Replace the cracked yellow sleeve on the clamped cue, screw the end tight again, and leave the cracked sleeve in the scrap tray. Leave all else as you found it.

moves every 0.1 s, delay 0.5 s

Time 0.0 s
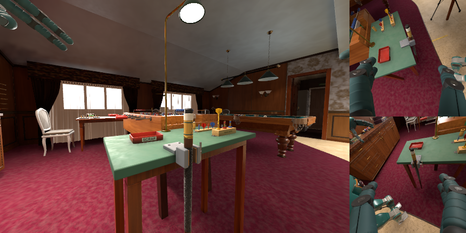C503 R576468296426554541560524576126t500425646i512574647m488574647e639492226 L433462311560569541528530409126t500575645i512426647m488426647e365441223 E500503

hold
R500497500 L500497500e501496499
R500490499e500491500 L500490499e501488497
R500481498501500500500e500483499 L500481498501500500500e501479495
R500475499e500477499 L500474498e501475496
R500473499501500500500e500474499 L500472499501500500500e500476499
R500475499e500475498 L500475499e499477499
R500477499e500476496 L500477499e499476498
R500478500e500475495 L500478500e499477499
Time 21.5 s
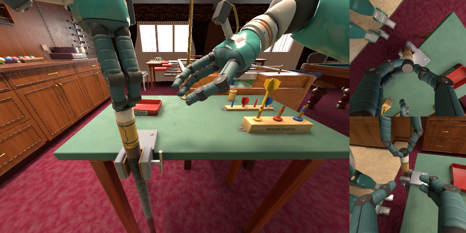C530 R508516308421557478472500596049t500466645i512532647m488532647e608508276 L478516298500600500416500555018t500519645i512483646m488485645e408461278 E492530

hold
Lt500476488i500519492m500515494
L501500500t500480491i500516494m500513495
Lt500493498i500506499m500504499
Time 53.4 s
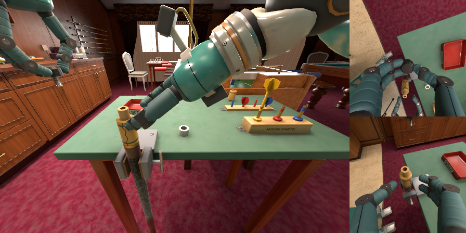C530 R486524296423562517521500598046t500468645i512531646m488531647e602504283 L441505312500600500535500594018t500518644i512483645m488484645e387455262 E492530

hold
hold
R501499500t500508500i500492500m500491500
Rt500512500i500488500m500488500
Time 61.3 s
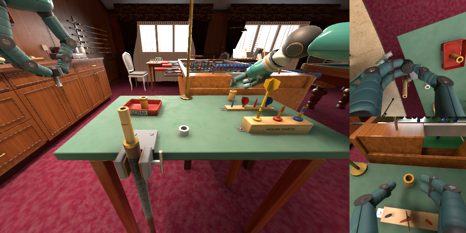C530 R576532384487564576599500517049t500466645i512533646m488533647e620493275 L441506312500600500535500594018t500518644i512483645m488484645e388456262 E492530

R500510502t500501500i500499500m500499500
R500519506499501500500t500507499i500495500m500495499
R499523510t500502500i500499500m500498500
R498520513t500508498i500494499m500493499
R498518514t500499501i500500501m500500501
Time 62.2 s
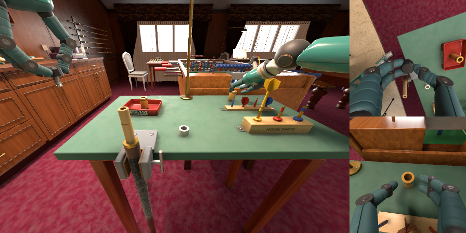C530 R575541388488565575599500516042t500471645i512530646m488530646e615497277 L441506312500600500535500594018t500519644i512483645m488485645e388456262 E492530

hold
hold
R500499501501500500500t500509500i500491500m500491500
R500498502t500512500i500487500m500488500
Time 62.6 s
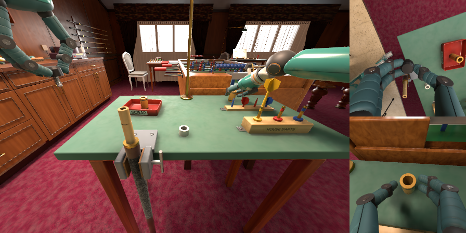C529 R577548393488565575599500516043t500470646i512530647m488530647e613502281 L443508313500600500535500594018t500519644i512483645m488485645e390458263 E492530

Rt500509500i500491500m500491500
Rt500505499i500495499m500496499
Rt500510496i500493497m500493497
Rt500516494i500489496m500488496
Rt500516494i500489496m500488496
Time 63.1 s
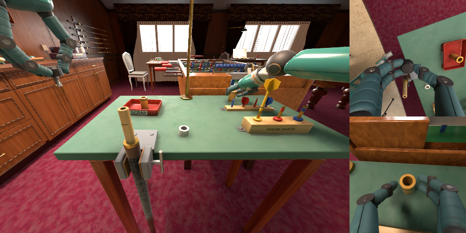C529 R577548393488564576599500516032t500475646i512524647m488524647e613502281 L443508313500600500535500594018t500519644i512483645m488485645e390458263 E492530

R500498500i500488496m500487496
R500487500
R500474499e508486501
R496464495500499500500t500515494e511481501
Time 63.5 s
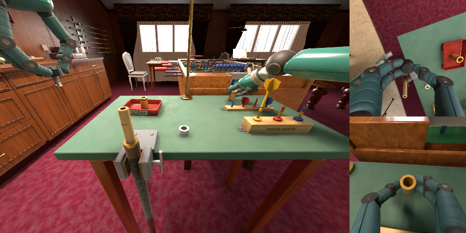C529 R577547394488564576599500516025t500479645i512520646m488521646e613502281 L443508313500600500535500594018t500519644i512483645m488485645e390458263 E492530

R490460489500497500500e512482499
R480466480500493500500e514485495
R471478471499488500500
R467487466499486499500
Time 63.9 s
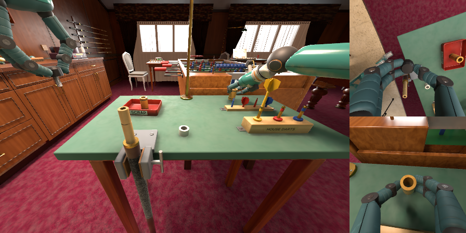C529 R577541394488564576599500516024t500479645i512520646m488521646e615499281 L443508313500600500535500594018t500519644i512483645m488485645e390458263 E492530

R466488465500487499500
R465490465499487500500
R465490465499487500500
R465490465499486500500e505492497
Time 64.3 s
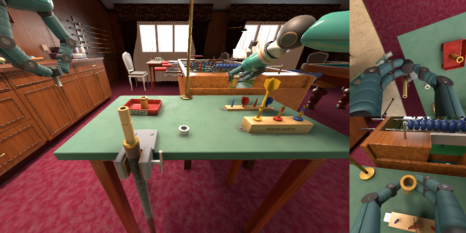C529 R568528385480564574596500526024t500480645i512520646m488521646e621492279 L443508313500600500535500594018t500519644i512483645m488485645e390458263 E492530

R465491465499486499500e503492499
R465490466499487499500e501494501
R465491465499487500500
R465490465499487500500
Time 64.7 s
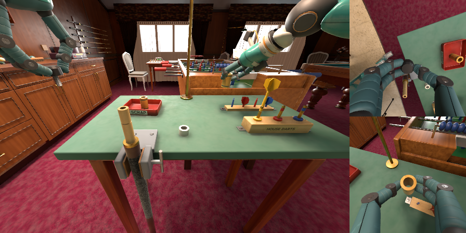C530 R551520368467565568590499545024t500480645i512520646m488521646e622488274 L441505312500600500535500594018t500519644i512483645m488485645e388455262 E492530

R465490465499487500500
R465490466499486500500
R465490466499486499500
R464490466500487499500
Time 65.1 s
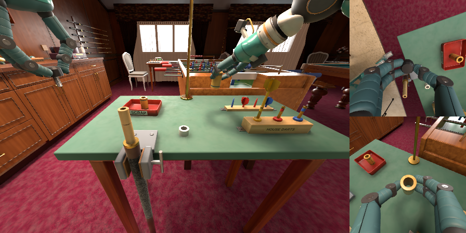C530 R535516352454566560579499562024t500480645i512520646m488521646e623485274 L441506312500600500535500594018t500519644i512483645m488485645e388456262 E492530

R464490465500487500500e487499514
R465490465499487500500e485498515
R465490465499487500500e481500516
R465490465499486500500
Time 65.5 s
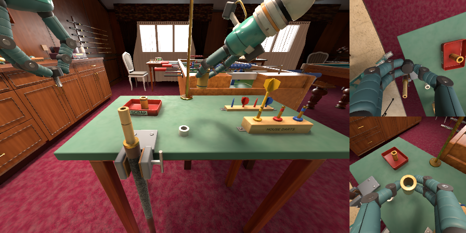C529 R522514337444567548564499576024t500480645i512520646m488521646e622488279 L443508313500600500535500594018t500519644i512483645m488485645e390458263 E492530

R466493467499487499500
R469496471499489499500
R473499474499491500500
R476502476500491500500
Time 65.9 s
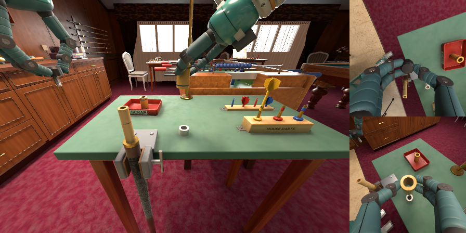C529 R506509322436567537548499588024t500480645i512520646m488521646e615488286 L443508313500600500535500594018t500519644i512483645m488485645e390458263 E492530

R477504477500492500500
R479504480499493500500
R483504483499494500500
R491503491
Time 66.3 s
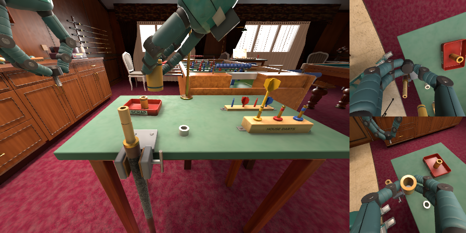C529 R491508306431568523531500595024t500480645i512520646m488521646e604489293 L443508313500600500535500594018t500519644i512483645m488485645e390458263 E492530

R498501497
hold
hold
hold
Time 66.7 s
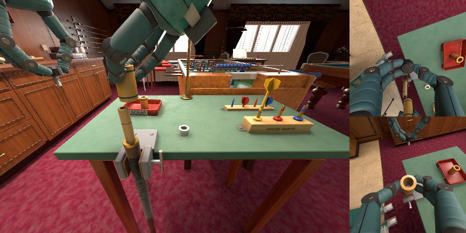C529 R484509299429569516522500598024t500480645i512520646m488521646e596492296 L443508313500600500535500594018t500519644i512483645m488485645e390458263 E492530

R499502500501500500500
R499505500502500500500
R499506500502500500500
R500506500
R500505500
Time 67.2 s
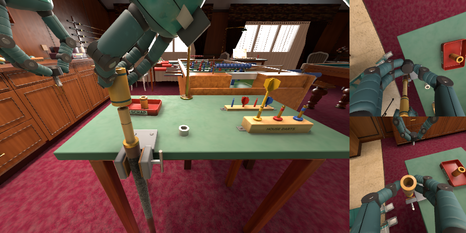C530 R481507296429569516522500598024t500480645i512520646m488521646e593490294 L441505312500600500535500594018t500519644i512483645m488485645e388455262 E492530

R500505500
hold
hold
hold
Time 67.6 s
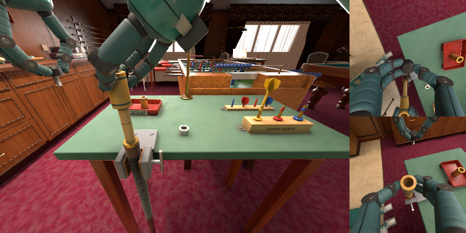C529 R483511298429568517522498598024t500480645i512520646m488521646e595494295 L443508313500600500535500594018t500519644i512483645m488485645e390458263 E492530

R500509501
R501519501e505509493
R501525500500500501500e506513491
R500526500
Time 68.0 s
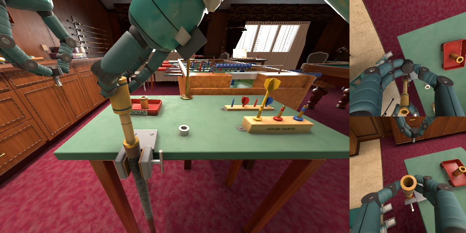C529 R483513298429568517522498598024t500480645i512520646m488521646e595495295 L443508313500600500535500594018t500519644i512483645m488485645e390458263 E492530

R500527500
R500522500
R500517500
R500512500
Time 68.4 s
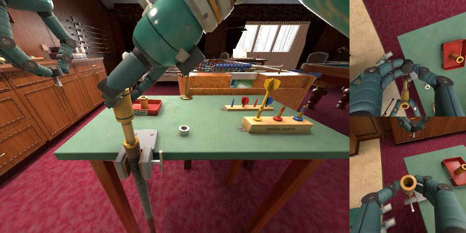C529 R483521298428568517522498598024t500480645i512520646m488521646e597499293 L443508313500600500535500594018t500519644i512483645m488485645e390458263 E492530

hold
hold
Rt500511496i500491497m500490497
Rt500504499i500497499m500496499
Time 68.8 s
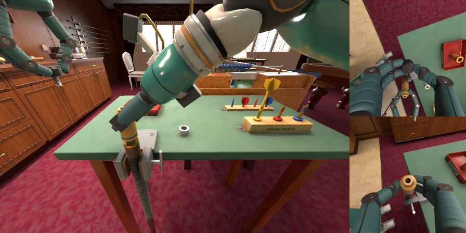C529 R483529298428568517522498598024t500480645i512520646m488521646e598505289 L443508313500600500535500594018t500519644i512483645m488485645e390458263 E492530

Rt500499500i500501500m500501500
Rt500498500i500502500m500502500
R500501500t500497500i500503500m500503500
Rt500496500i500504500m500504500
Rt500490500i500509500m500509500
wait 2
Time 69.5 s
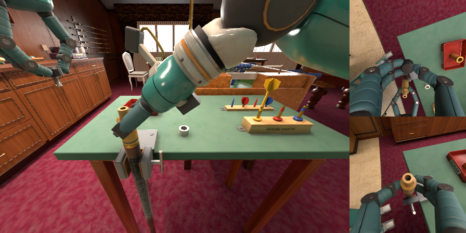C530 R481528296428567517522498598027t500478645i512522646m488522646e596503287 L441506312500600500535500594018t500519644i512483645m488485645e388456262 E492530

Ri500503500
R501499500
R509492498
R517485497
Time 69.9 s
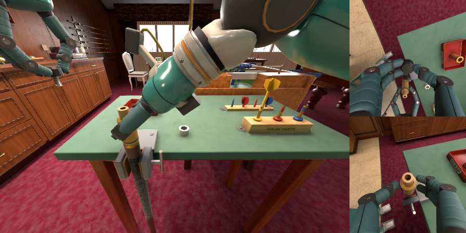C529 R483531298428568517522498598042t500470645i512529646m488529647e598506288 L443508313500600500535500594018t500519644i512483645m488485645e390458263 E492530

R524484500499503498500
R526487505497506496500
R523494510496510494500e511483502
R518502514495512492500
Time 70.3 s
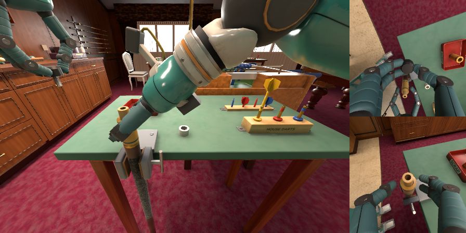C529 R484529298428567517522498598048t500467645i512531646m488532646e600505288 L443508313500600500535500594018t500519644i512483645m488485645e390458263 E492530

R516506517494513491500
R516507519493514491500
R516508519494514491500
R516508519494514491500
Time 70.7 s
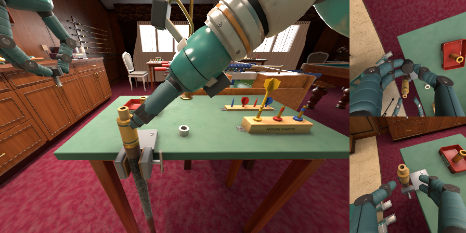C530 R493522298434572521531500595048t500467645i512531646m488532646e604495286 L441505312500600500535500594018t500519644i512483645m488485645e388456262 E492530

R516508518494514491500
R515508519494514491500
R515509518494514491500
R515509518494513492500
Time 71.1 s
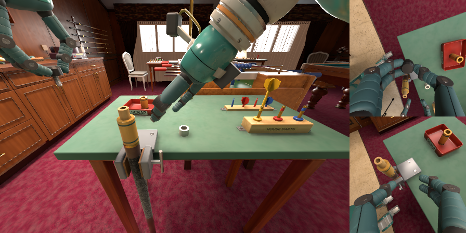C529 R502528308449582526549503587048t500467645i512531646m488532646e605494290 L443508313500600500535500594018t500519644i512483645m488485645e390458263 E492530

R513512516495512492500
R511515513496510493500
R507519508498506496500
R503520504
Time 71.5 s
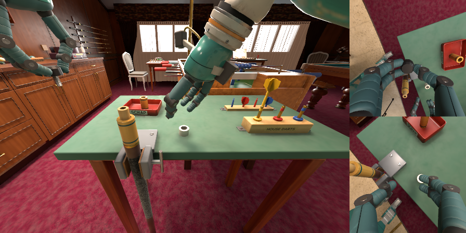C529 R510532316467590527567503574048t500467645i512531646m488532646e602492293 L443508313500600500535500594018t500519644i512483645m488485645e390458263 E492530

R501513501
hold
hold
hold
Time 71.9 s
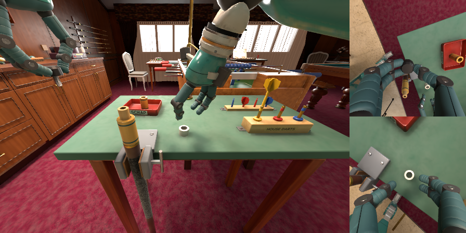C529 R515540322480595525577500563048t500467645i512531646m488532646e599493294 L443508313500600500535500594018t500519644i512483645m488485645e390458263 E492530

hold
R497507502t500502500i500499500m500498500
R494515505t500507499i500495499m500494499e495504500
R493519505500499501500t500503500i500498500m500498500
R495519505t500508499i500493499m500493499
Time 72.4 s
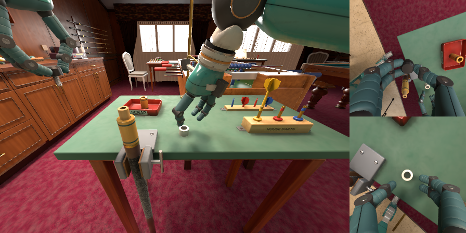C530 R513539321480595525577500563048t500467645i512531646m488532646e598492291 L441505312500600500535500594018t500519644i512483645m488485645e388455262 E492530

R497519504500500500500t500498501i500501501m500501501
R497515504
R498508502
Ri500502500m500502500
R500501500t500499500
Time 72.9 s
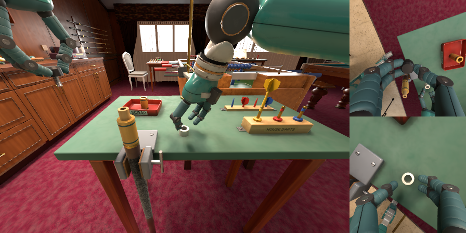C529 R512548324479594525577500564040t500471645i512529646m488529646e597498292 L443508313500600500535500594018t500519644i512483645m488485645e390458263 E492530

hold
hold
Rt500505500i500496500m500496500
Rt500512500i500488500m500488500
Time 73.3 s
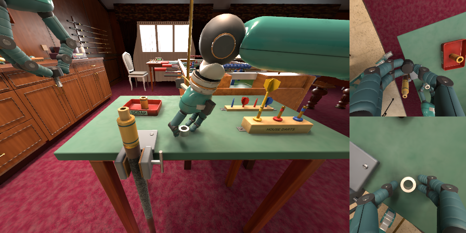C529 R511553325479594525577500564042t500470646i512529647m488529647e596500292 L443508313500600500535500594018t500519644i512483645m488485645e390458263 E492530

Rt500512500i500488500
Rt500503499i500498499m500498499
Rt500507497i500494498m500494498
Rt500513495i500491497m500490497
Ri500490497
R500498500t500509497i500493498m500492498
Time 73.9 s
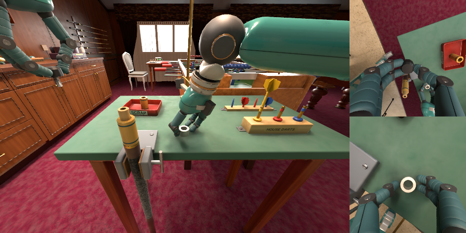C529 R512553325479594525577500564027t500478646i512522647m488522647e596500292 L443508313500600500535500594018t500519644i512483645m488485645e390458263 E492530

R500488500500499500500
R500475500500497500500
R500462500500495499500
R500454500500494499500e501473510
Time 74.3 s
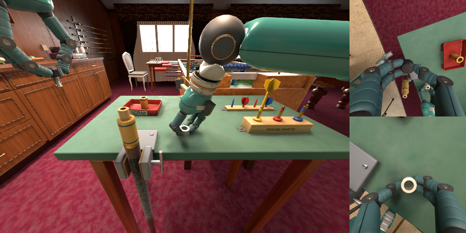C529 R512554325479594525577500564023t500481644i512520646m488521646e596500292 L443508313500600500535500594018t500519644i512483645m488485645e390458263 E492530

R498450499499493500500e500471511
R496451496499493500500e497473510
R489455490499493499500
R482461484500492499500
